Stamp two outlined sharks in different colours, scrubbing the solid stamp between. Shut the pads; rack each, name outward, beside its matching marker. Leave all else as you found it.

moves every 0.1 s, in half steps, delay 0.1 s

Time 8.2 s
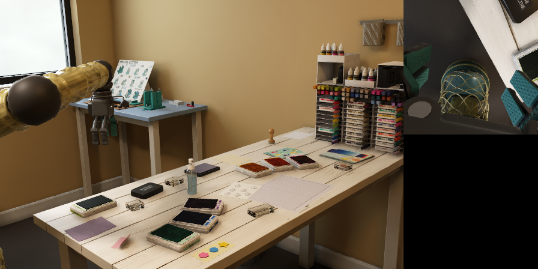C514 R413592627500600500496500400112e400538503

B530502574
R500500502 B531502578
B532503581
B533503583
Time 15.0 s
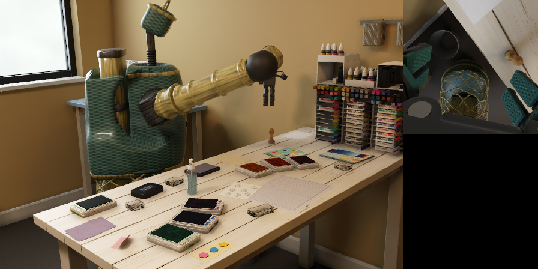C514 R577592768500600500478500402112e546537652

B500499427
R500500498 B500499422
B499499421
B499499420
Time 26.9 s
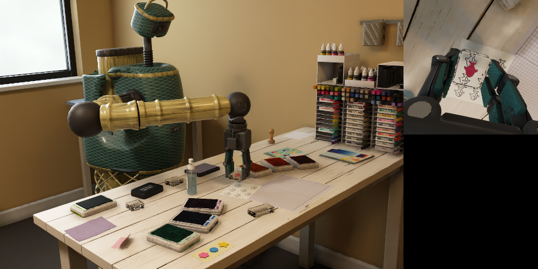C514 R524620609500600500588500453045e406567590

R502528507500502500500e499518498
R502532507
R501526502
R500516502
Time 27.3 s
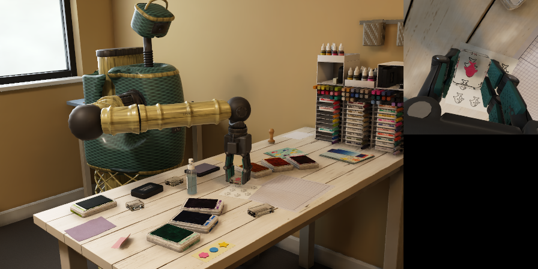C514 R525625610500600500588501452045e406570590

R500514502
hold
hold
R500506500500500500500
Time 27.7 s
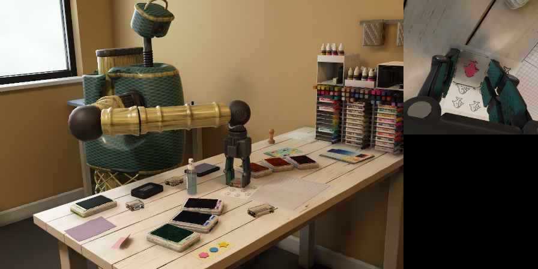C514 R525627610500600500588500452045e406570590

R500498500
R500484500
R494462509
R486442525e491484502
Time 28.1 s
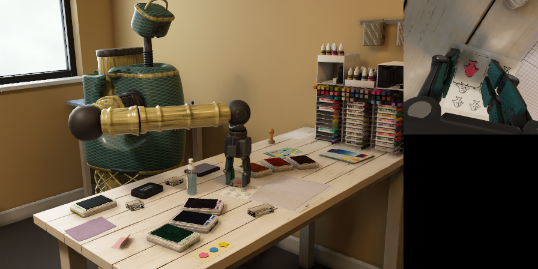C514 R524625610500600500588500452045e405569590

R470446546e477484503
R452474569e467490502
R440494586e463502501
R436498592
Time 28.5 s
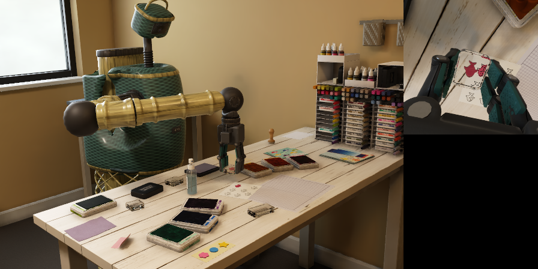C514 R518617619501600499588499452045e401567590

R436500593
R436498593e468498503
R436500592e475502502
R437502588e481498504
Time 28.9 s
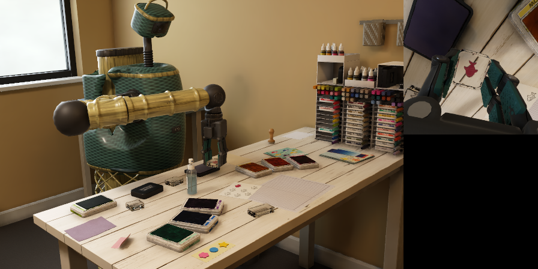C514 R504617638501600499588499452045e394566591

R450512570e484502500
R474528541
R492536515
R499532504
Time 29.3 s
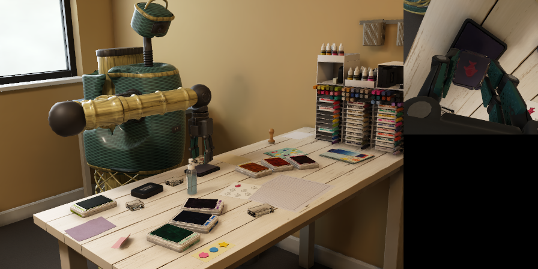C514 R494620652501600499588499452045e391567591

R500518502
R500506500
hold
hold
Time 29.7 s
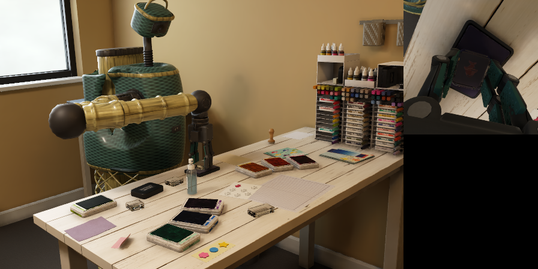C514 R494624653500600500588500452045e391568591

R503502503500468500500
R507502506500436500500e513504499
R508502508500432500500e513510497
R505502505500450500500
